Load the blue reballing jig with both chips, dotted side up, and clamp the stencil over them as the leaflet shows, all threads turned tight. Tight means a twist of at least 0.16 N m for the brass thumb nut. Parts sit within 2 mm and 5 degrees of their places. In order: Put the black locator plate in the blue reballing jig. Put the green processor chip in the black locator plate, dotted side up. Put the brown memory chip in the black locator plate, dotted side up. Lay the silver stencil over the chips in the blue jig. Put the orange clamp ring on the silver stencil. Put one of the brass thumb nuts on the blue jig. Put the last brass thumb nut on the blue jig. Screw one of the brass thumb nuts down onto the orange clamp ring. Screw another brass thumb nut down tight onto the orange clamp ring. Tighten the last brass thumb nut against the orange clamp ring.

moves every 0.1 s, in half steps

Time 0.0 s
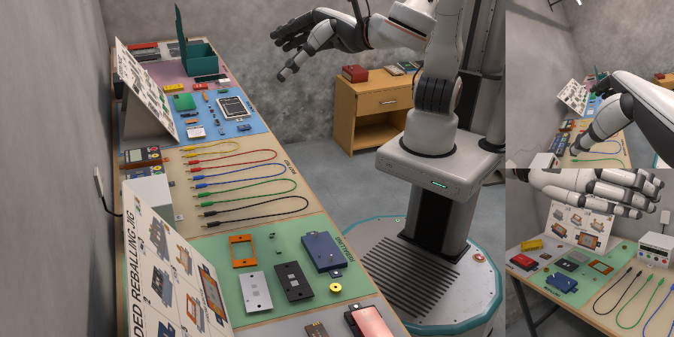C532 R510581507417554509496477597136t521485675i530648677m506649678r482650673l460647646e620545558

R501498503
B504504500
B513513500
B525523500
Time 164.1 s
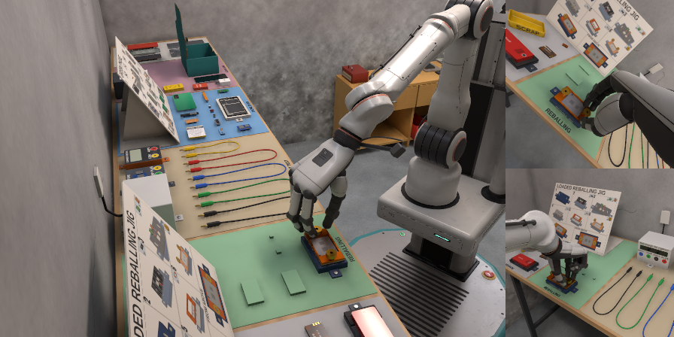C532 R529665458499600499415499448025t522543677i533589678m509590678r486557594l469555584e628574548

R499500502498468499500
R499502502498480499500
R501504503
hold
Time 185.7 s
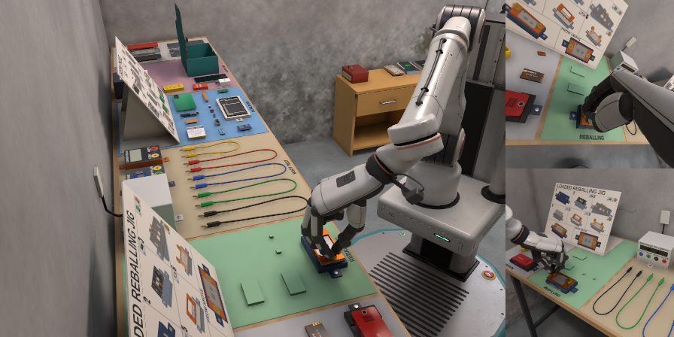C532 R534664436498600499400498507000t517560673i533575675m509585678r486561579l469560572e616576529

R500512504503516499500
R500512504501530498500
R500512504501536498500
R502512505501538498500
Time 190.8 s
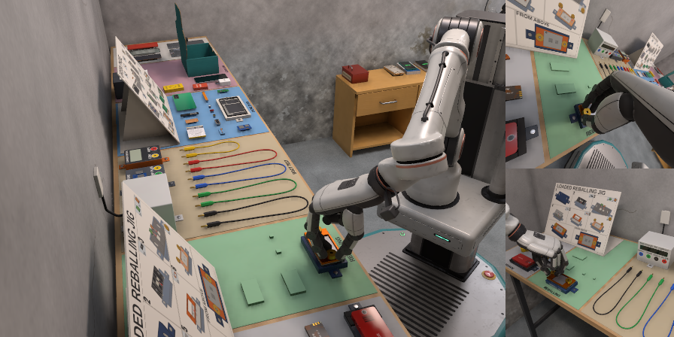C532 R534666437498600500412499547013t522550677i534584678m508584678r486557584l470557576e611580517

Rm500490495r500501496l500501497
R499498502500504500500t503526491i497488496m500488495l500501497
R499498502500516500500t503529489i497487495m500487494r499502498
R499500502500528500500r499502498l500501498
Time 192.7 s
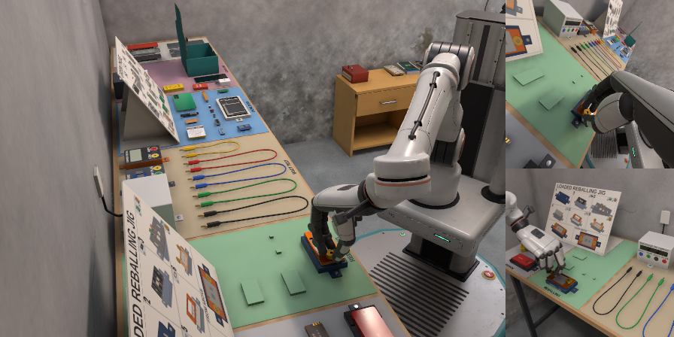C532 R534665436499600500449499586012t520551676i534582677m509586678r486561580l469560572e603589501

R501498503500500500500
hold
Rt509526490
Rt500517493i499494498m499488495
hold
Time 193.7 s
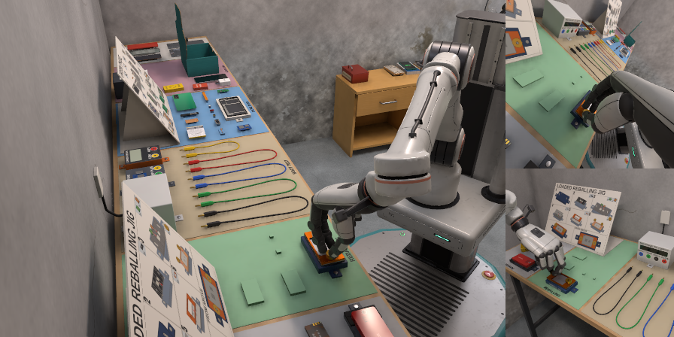C532 R533664437498600500450499586007t523557673i533585677m509586677r486559587l469556581e603589502

Rt498480504i500505501r500500503
Rt498482504i500501501m500501501r500500503l500500502
R501498503500500500500t500497501i500499500r500500503
R502484505t501499500i500505500m500505500
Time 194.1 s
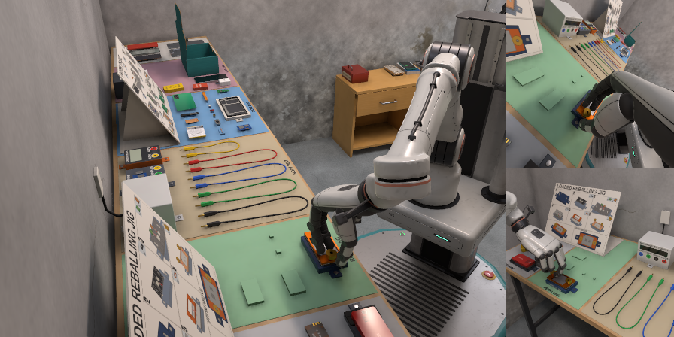C532 R534665437499600501450499586032t520537678i534590678m509590678r486558591l469555585e602589501

R502466505r500499502l501500500
R499456506501494503500i500504500
R496458512502484505500t500494499i500507500m500507500
R498468517502474505500t500489500i500511500m500511500
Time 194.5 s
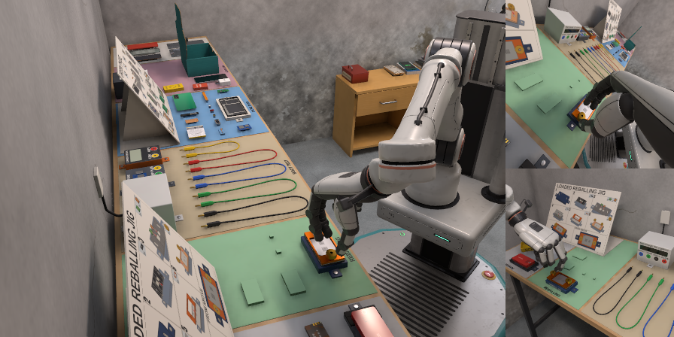C532 R533658438497600501445498584038t521537677i534596678m509596678r486557593l470555585e604587504

R495478522502468508500t500485500i500516500m500515500
R495486522503466511500t500488500m500512500
R497488523503466511500
R497488523501466510500
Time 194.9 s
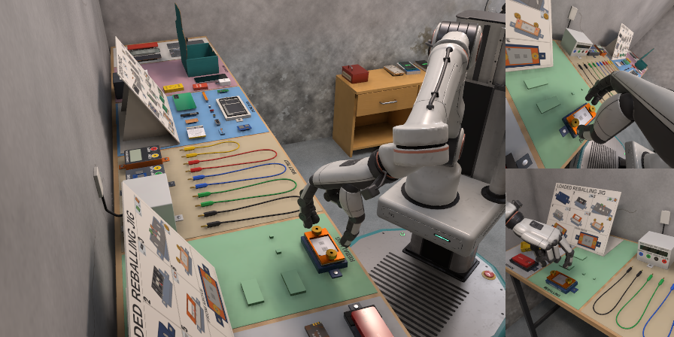C532 R532654442490600502426492567069t521522677i534612678m509612678r486557593l470555585e611580515

R497486523501466510500
R497486523501466510500
R497486523501466510500
R495488522501466510500
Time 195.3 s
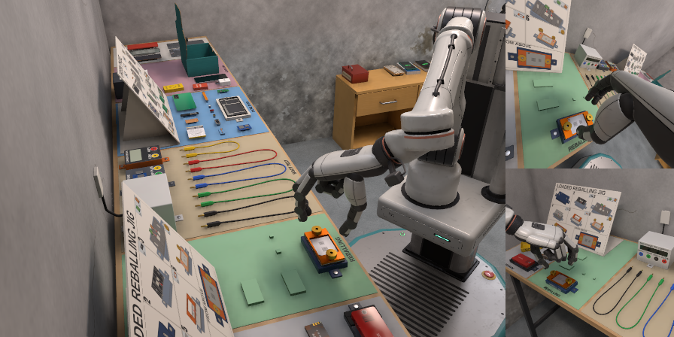C532 R530652447483599500412485545070t521521677i534612678m509613678r486557593l470555585e617576528

R495488522501466510500
R496486525501468510500
R496486525501468512500
R494488524501466512500
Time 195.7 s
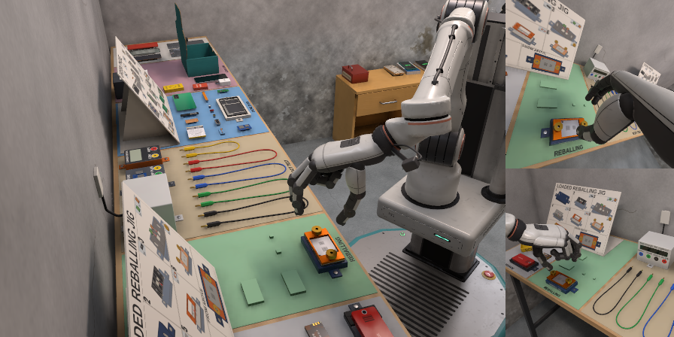C532 R529649451476597496405478521070t521521677i534612678m509613678r486557593l470555585e623574542

R494488524501466510500
R494486524501468510500
R494488524501468510500
R496488525501466510500
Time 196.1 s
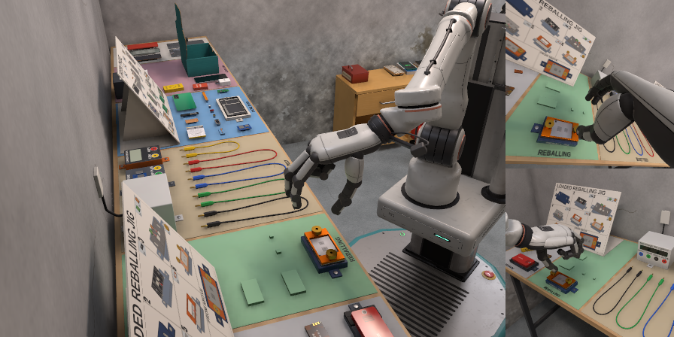C532 R527647455471595491405471495070t521521677i534612678m509613678r486557593l470555585e631574554

R496488525501466510500
R494488524501466510500
R494488524501468510500
R494488524501468510500
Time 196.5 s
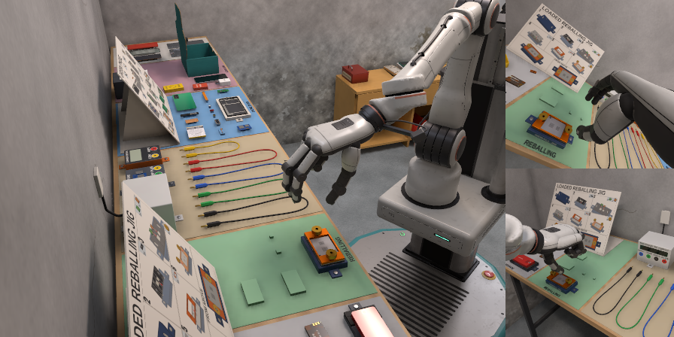C532 R526644460467593484412464470070t521521677i534612678m509613678r486557593l470555585e639576562

R495490522501470507500
R495490518502474505500
R495490513502480505500
R495494509500488504500
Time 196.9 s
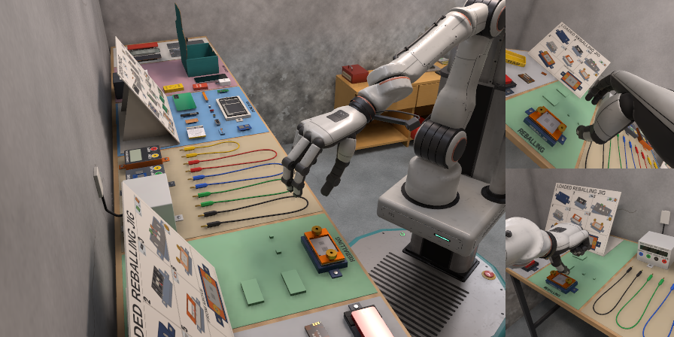C532 R525642463466592479422460453070t521521677i534612678m509613678r486557593l470555585e646578564

R497498505
hold
hold
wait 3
R498500499
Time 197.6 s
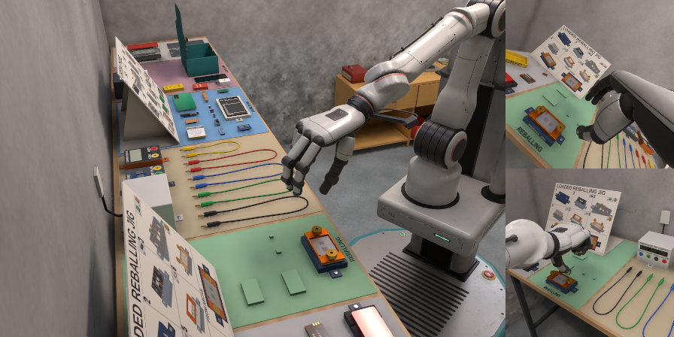C532 R524642464466591478423459451070t521521677i534612678m509613678r486557593l470555585e647578564

hold
hold
hold
hold
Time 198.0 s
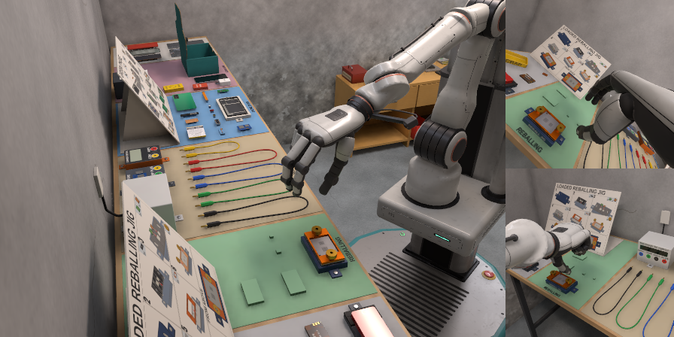C532 R524642464466591478423459451070t521521677i534612678m509613678r486557593l470555585e647578563

hold
hold
hold
hold
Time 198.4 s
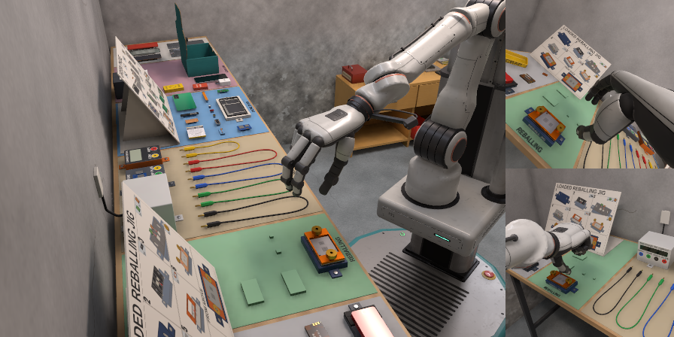C532 R524642464466591478423459451070t521521677i534612678m509613678r486557593l470555585e647578563

done
